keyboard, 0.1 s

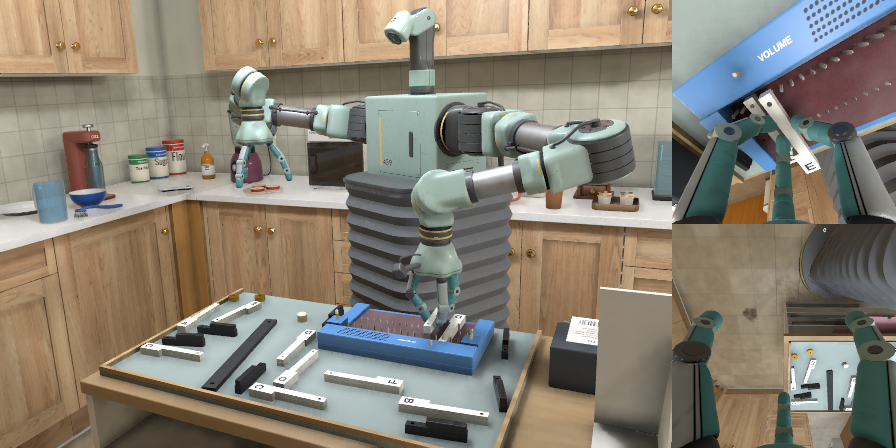R -216 228 1515, 0 100 0, 56 0 -83, 142, tips 0 -82 147, 71 41 147, -71 41 147. L 172 435 1035, 1 100 5, -91 -1 42, 17, tips 0 17 146, 13 -9 145, -13 -9 146. Base. Camera 505, -1 23 97, 100 4 0

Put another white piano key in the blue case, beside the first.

L> f2 x15
